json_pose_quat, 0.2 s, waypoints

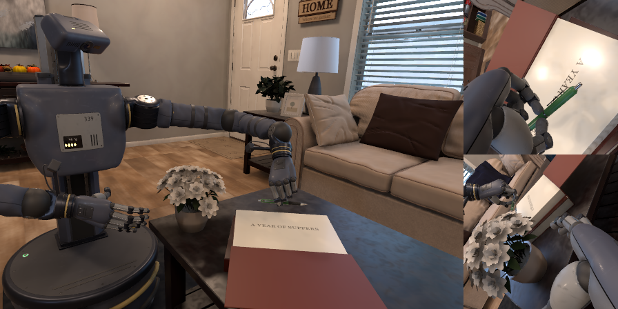R 350 67 129, -35 92 -17, 94 33 -13, 96, tips 15 -36 106, 21 129 108, 4 130 108, -13 131 104, -31 124 84. L 585 434 117, 23 16 -96, -58 82 0, 0, tips 18 -35 106, 19 -55 108, 6 -44 65, -10 -42 58, -21 -41 53. Camera 1105 -159 484, -76 58 -27, 60 80 4
{"right": {"position": [0.350, 0.067, 0.129], "rotation": [0.553, -0.475, -0.598, -0.332], "gripper": 0.096, "thumb": [0.015, -0.036, 0.106], "index": [0.021, 0.129, 0.108], "middle": [0.004, 0.130, 0.108], "ring": [-0.013, 0.131, 0.104], "little": [-0.031, 0.124, 0.084]}, "left": {"position": [0.585, 0.434, 0.117], "rotation": [0.138, -0.299, 0.943, 0.043], "gripper": 0.000, "thumb": [0.018, -0.035, 0.106], "index": [0.019, -0.055, 0.108], "middle": [0.006, -0.044, 0.065], "ring": [-0.010, -0.042, 0.058], "little": [-0.021, -0.041, 0.053]}}

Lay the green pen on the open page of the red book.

{"right": {"middle": [0.004, 0.131, 0.108], "little": [-0.031, 0.125, 0.083]}, "left": {"position": [0.617, 0.419, 0.100], "rotation": [0.142, -0.299, 0.943, 0.044], "thumb": [0.019, -0.041, 0.104], "index": [0.020, -0.049, 0.105], "middle": [0.006, -0.044, 0.063], "ring": [-0.010, -0.043, 0.057], "little": [-0.021, -0.042, 0.052]}}
